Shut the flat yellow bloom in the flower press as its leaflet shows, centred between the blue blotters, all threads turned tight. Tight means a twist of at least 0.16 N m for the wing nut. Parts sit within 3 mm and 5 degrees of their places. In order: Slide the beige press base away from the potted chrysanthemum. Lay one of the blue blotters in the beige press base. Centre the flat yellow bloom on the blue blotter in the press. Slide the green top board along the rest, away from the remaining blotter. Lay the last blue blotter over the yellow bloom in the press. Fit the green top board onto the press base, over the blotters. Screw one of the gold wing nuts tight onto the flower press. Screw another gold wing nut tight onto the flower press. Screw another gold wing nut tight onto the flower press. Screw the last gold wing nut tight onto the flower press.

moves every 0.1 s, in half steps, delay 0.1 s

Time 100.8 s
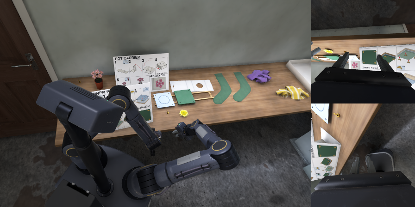C552 R555770402461588528570548447020e581668327 L516765401500574567400501499086e475656379

B546446532
B546446533
B543449531
B543449531
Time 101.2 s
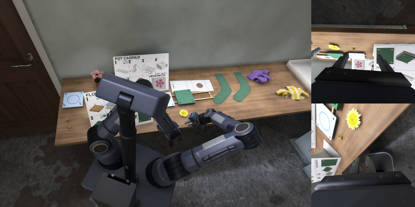C552 R577771421458588524575548454020e610668348 L538765416493574566401500489086e499656389

B540452528
B538454527
B535459525
B532462523
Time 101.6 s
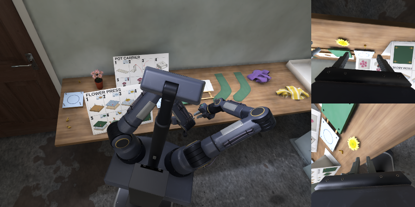C552 R594771440456588520578548461020e633668370 L556765431487574566402500480086e519656401

B528466520
B524470518
B522474515
B517479512
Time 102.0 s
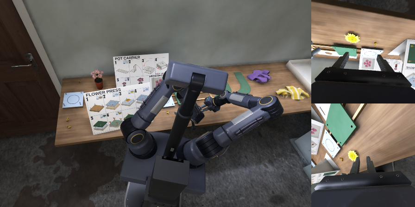C552 R605771453455588517581548466020e649668386 L567765442483574565403500474086e533656410

B513484509
B509489507
B504495503
hold
